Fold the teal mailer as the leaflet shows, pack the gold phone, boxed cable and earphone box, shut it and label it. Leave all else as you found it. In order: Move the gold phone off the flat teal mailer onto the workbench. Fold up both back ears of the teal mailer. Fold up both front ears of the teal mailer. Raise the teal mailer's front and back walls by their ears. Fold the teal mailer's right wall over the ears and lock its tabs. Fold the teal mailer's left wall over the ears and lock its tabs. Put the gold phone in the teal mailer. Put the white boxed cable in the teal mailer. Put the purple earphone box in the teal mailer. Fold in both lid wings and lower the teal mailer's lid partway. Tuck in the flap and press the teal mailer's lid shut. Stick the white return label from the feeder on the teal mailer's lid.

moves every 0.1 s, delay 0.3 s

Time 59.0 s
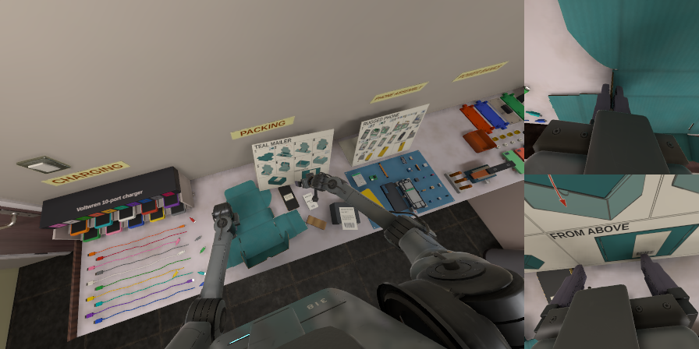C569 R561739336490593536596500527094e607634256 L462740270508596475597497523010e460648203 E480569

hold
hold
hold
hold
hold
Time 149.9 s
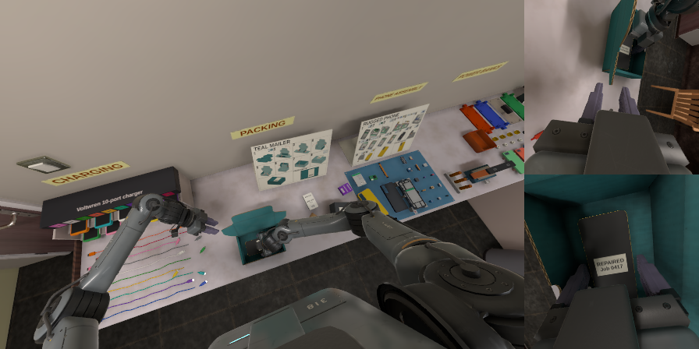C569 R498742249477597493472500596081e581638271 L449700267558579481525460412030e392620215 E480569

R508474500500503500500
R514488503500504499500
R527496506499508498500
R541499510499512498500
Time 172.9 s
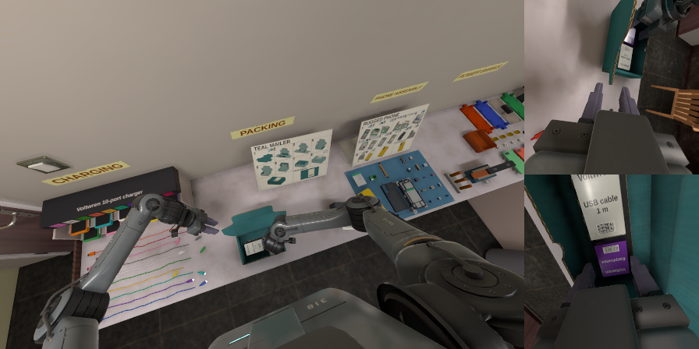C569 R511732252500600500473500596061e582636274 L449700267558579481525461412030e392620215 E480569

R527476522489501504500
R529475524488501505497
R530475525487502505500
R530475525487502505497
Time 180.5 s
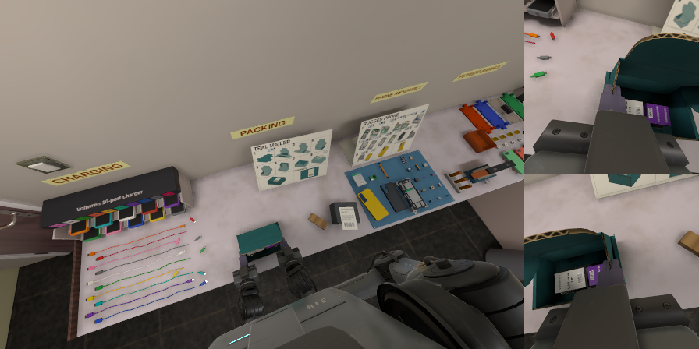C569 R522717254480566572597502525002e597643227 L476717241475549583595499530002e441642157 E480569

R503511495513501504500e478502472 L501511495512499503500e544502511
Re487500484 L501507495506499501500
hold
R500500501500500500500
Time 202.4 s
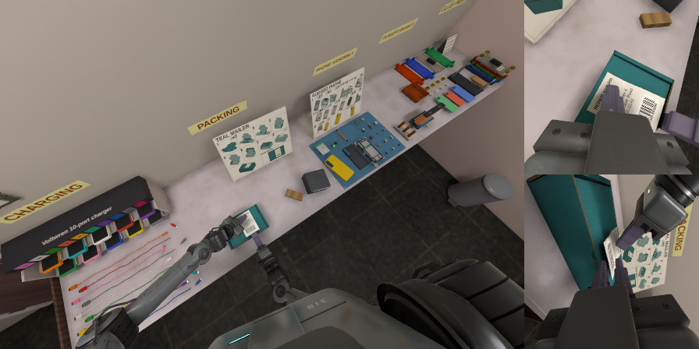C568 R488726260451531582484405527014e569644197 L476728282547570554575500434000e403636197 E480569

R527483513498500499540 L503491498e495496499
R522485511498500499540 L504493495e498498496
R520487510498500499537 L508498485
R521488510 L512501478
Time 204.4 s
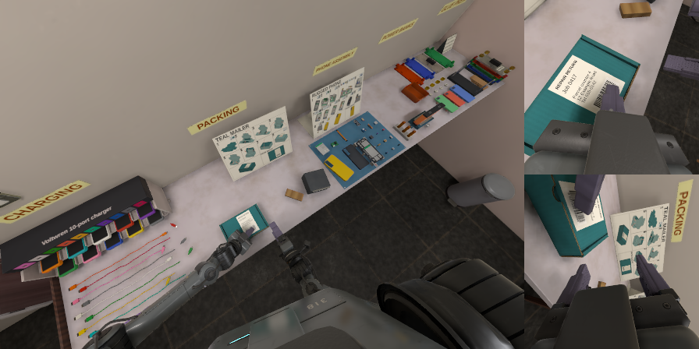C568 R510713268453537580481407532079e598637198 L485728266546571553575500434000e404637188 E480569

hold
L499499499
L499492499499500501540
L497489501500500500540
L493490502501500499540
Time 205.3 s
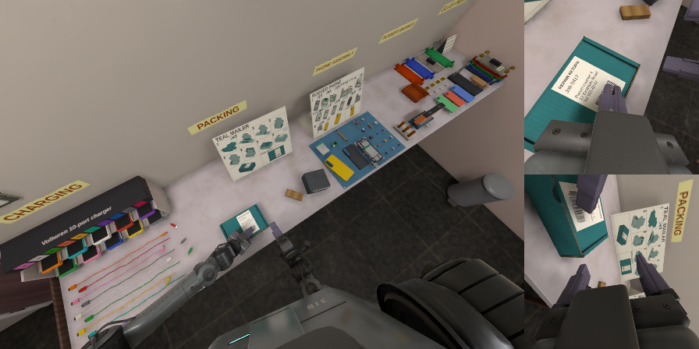C568 R511713268453537580481407532079e598637198 L483725266548569554575500434018e400634187 E480569

L455486502507500493500
L457486502507500493500
L473491501505500496500
hold
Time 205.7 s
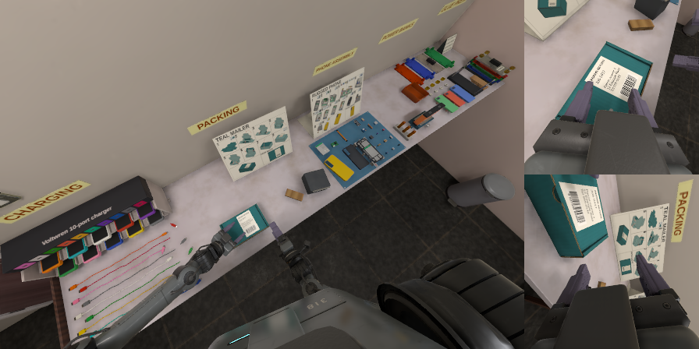C568 R510713268453537580481407532079e598637198 L465719267554559560575500434070e390625182 E480569

hold
hold
hold
hold
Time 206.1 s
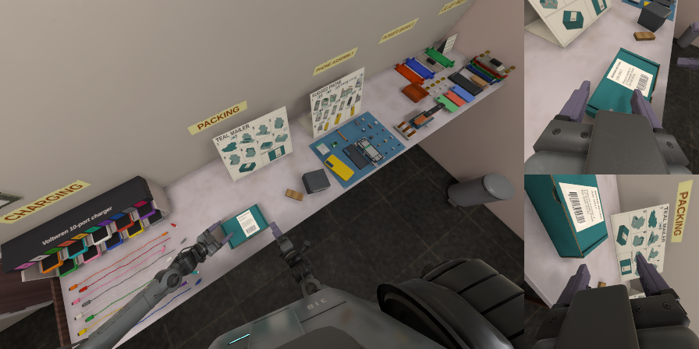C568 R511713268453537580481407532079e598637198 L455715268557553563575500433070e387622181 E480569

hold
hold
hold
hold
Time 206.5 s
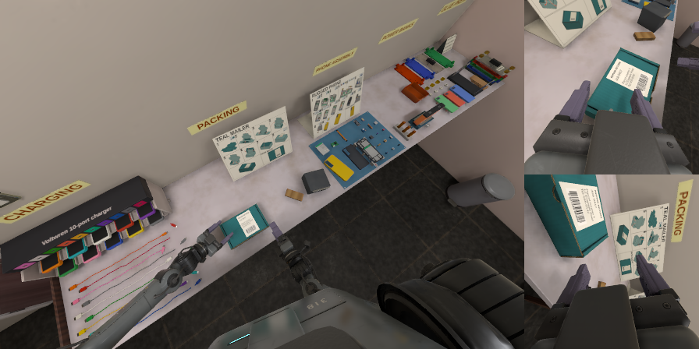C568 R510713268453537580481407532079e598637198 L455716268556553563575500433070e387622181 E480569

hold
hold
hold
hold
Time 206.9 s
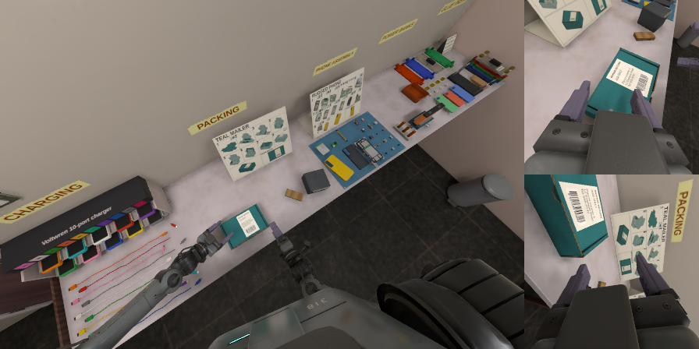C568 R510713268453537580481407532079e598637198 L455716268556553563575500433070e387622181 E480569

hold
hold
hold
hold
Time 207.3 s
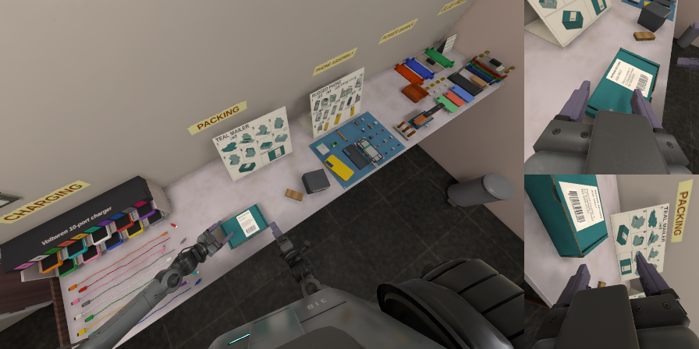C568 R510713268453537580481407532079e598637198 L455716268556553563575500433070e387622181 E480569

done
